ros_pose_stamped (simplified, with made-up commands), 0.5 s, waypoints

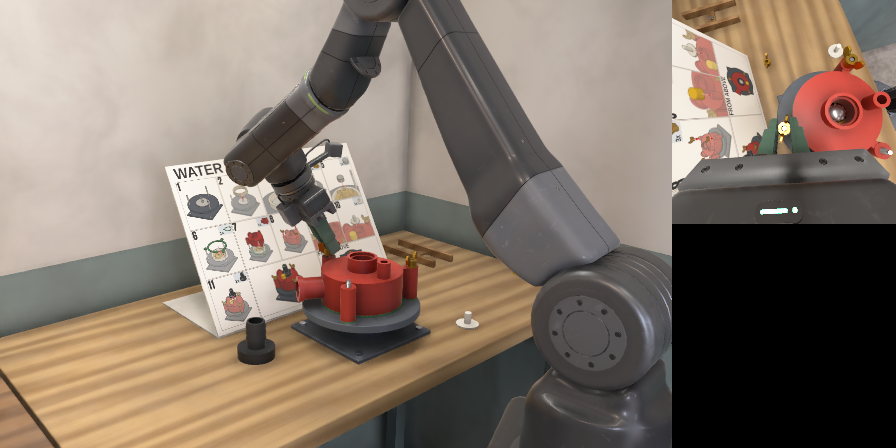R 531 -300 134, -27 -42 -87, -84 55 0, 16. Base. Camera 36 652 484, 43 -86 -28, -89 -46 1
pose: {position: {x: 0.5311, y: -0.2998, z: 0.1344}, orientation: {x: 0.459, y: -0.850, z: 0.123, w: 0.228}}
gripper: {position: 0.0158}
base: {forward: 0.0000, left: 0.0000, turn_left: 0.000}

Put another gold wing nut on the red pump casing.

pose: {position: {x: 0.5317, y: -0.3005, z: 0.1328}, orientation: {x: 0.139, y: -0.956, z: 0.040, w: 0.256}}
gripper: {position: 0.0000}
base: {forward: -0.0001, left: 0.0005, turn_left: 0.000}
